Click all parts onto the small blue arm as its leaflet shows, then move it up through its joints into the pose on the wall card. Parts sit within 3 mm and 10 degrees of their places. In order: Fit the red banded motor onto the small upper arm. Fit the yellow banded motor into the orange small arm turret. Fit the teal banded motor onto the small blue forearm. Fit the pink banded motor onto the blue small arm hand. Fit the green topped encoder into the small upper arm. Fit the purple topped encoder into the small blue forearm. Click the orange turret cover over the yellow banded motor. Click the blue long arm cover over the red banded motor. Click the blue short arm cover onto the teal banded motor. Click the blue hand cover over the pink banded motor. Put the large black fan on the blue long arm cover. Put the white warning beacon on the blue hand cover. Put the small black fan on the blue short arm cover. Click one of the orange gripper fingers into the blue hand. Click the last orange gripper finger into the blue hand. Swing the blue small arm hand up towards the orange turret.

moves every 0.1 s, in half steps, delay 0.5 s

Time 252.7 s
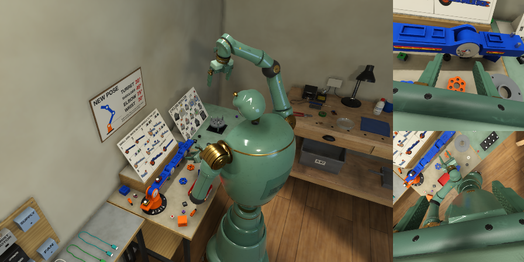C537 R528653566490598516584500554110e595636568 L486802583425548546553502585053e507784493

L475506509
hold
L498498498500500500500
hold
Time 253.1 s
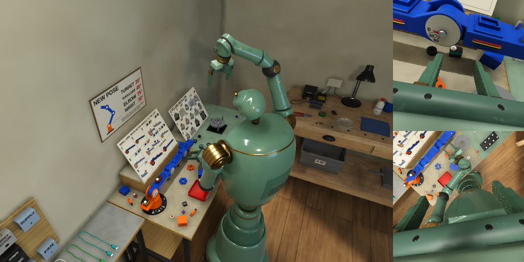C537 R528653566489598516584500554110e595636568 L482814596416542535539501592053e510781509

L496506498
L488522499500498500500
L480534500
L474534505
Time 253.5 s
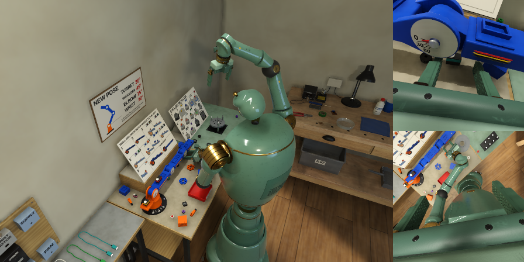C537 R528653566489598516584500554110e595636568 L477815598417543535539500592053e508780509

L473526507500498500500
L473518509
L475512509
L477512509
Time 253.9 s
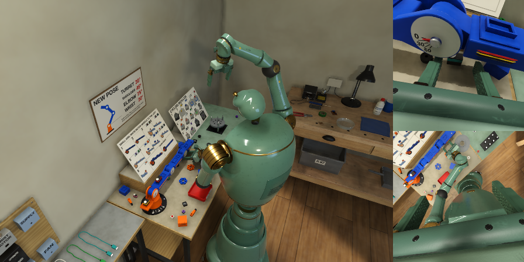C537 R528653566489598516584500554110e595636568 L475818598416543534538500592053e507780510

L481508508
L490504503
hold
hold
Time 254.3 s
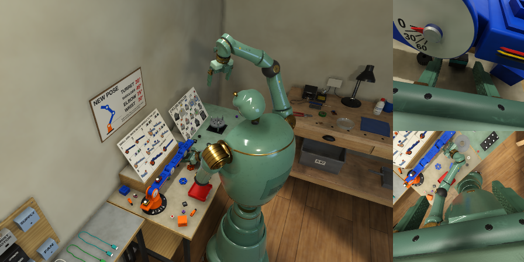C537 R528653566489598516584500554110e595636568 L469824600416542533537500593053e505778514

hold
L500500500500500500460
L500500500500500500460
L500498500500500500460
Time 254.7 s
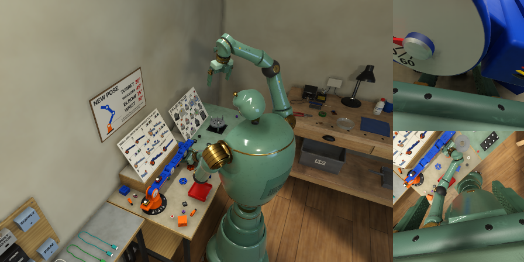C537 R528653566489598516584500554110e595636568 L466825601416542533537500593053e504777515

hold
hold
hold
L506496499
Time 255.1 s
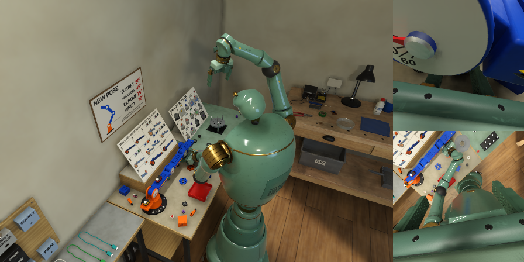C537 R528653566489598516584500554110e595636568 L466825601416542534537500593033e504777516

L521490494
L535482486
L542478481
L542476481
L542476483
L542476481
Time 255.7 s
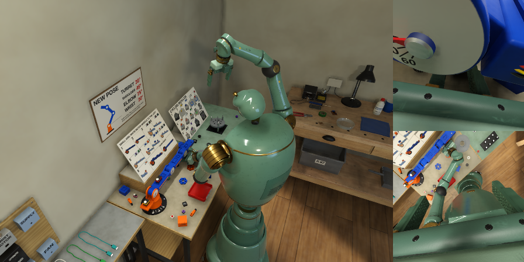C537 R528653566489598516584500554110e595636568 L468824601416543534537500593033e505777515

L540472479
L536462478502500502500e511510477
L535442472e509510471
L530422462500500500500
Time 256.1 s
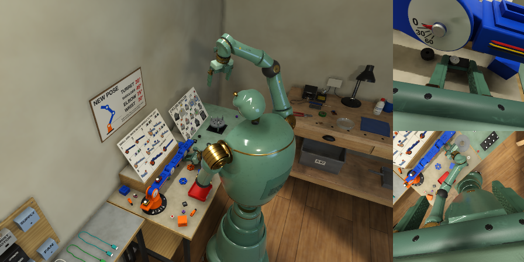C537 R528653566489598516584500554110e595636568 L477820597416543534537500593033e509780509

L515402452500502500500
L499394438
L491412417500502502500
L479440400500502502500
